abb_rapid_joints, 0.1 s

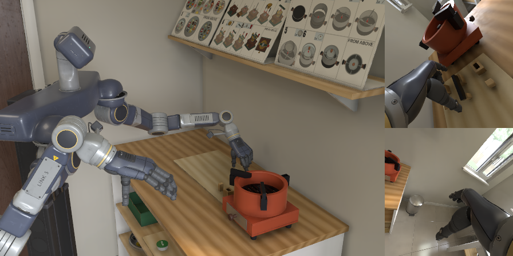R joints 87 78 -35 108 93 -94 6, 395 -374 427, 22 10 -97, 95 18 24, 96, tips 15 -12 123, 21 106 124, 4 106 125, -13 107 122, -28 104 102. L joints 62 64 -66 51 90 -72 -77, 565 437 106, 12 5 -99, -61 79 -3, 71, tips 15 12 123, 16 -105 124, 6 -44 74, -10 -40 66, -21 -39 60. Torso joints 673. Base. Camera 658 -1204 929, -17 92 -36, 98 18 -1
T_ROB_R: MoveAbsJ [87.3,78.0,-35.4,107.9,92.7,-94.4,5.6], vmax, fine, tool0;
T_ROB_R: g_MoveTo 96.0;
T_ROB_R: Set_thumb [14.9,-12.1,123.1];
T_ROB_R: Set_index [21.1,105.7,124.2];
T_ROB_R: Set_middle [3.9,106.3,125.3];
T_ROB_R: Set_ring [-12.5,106.7,121.6];
T_ROB_R: Set_little [-28.1,104.4,102.2];
T_ROB_L: MoveAbsJ [61.9,64.1,-65.5,51.0,90.4,-72.3,-76.9], vmax, fine, tool0;
T_ROB_L: g_MoveTo 71.5;
T_ROB_L: Set_thumb [15.3,12.1,123.1];
T_ROB_L: Set_index [15.7,-105.2,123.8];
T_ROB_L: Set_middle [6.1,-43.5,74.1];
T_ROB_L: Set_ring [-9.9,-40.0,66.0];
T_ROB_L: Set_little [-20.9,-38.9,59.8];
Set_torso [672.7];
Set_base [0.0,0.0,0.0];

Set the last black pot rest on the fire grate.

T_ROB_L: MoveAbsJ [61.7,63.6,-65.5,50.3,90.2,-71.8,-77.6], vmax, fine, tool0;
T_ROB_L: g_MoveTo 71.2;
T_ROB_L: Set_thumb [15.2,11.5,123.2];
T_ROB_L: Set_index [15.6,-105.3,123.7];
T_ROB_L: Set_middle [6.0,-43.5,74.0];
T_ROB_L: Set_little [-20.6,-39.0,59.9];
Set_base [-0.1,-0.1,0.0];
